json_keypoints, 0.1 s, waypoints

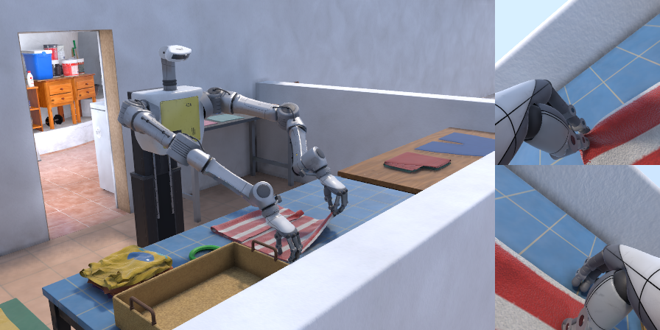R 875 -128 21, 0 0 -100, 100 1 0, 49, tips 13 18 134, 24 84 135, 6 84 135, -11 84 131. L 849 193 76, 7 0 -100, -100 0 -7, 0, tips 17 -41 135, 26 -54 136, 4 -52 136, -11 -51 131. Base. Camera 1906 -1326 810, -69 67 -28, 71 71 -3
{"right": {"points": [875.3, -128.4, 140.8, 840.6, -128.2, 20.8, 909.9, -127.7, 20.8], "thumb": [13.2, 18.1, 134.3], "index": [24.5, 83.5, 135.2], "middle": [6.3, 83.8, 134.9], "ring": [-11.4, 84.4, 131.4]}, "left": {"points": [841.4, 192.8, 196.1, 839.2, 193.3, 75.7, 859.2, 193.2, 77.0], "thumb": [16.8, -40.6, 135.2], "index": [26.0, -53.8, 135.6], "middle": [4.0, -52.4, 135.5], "ring": [-11.3, -51.1, 131.1]}, "base": [0.0, 0.0, 0.000]}

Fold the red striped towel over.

{"right": {"points": [873.5, -128.5, 136.0, 839.6, -128.5, 15.8, 909.0, -128.2, 16.2], "thumb": [13.2, 18.2, 134.3], "index": [24.5, 83.6, 135.2], "ring": [-11.3, 84.7, 131.3]}, "left": {"points": [841.1, 192.7, 195.8, 839.0, 193.2, 75.4, 859.0, 193.1, 76.7], "thumb": [22.6, -82.3, 113.8], "index": [18.8, -31.6, 124.6], "middle": [5.5, -41.2, 129.1], "ring": [-11.3, -52.1, 131.3]}, "base": [0.0, -0.6, 0.000]}
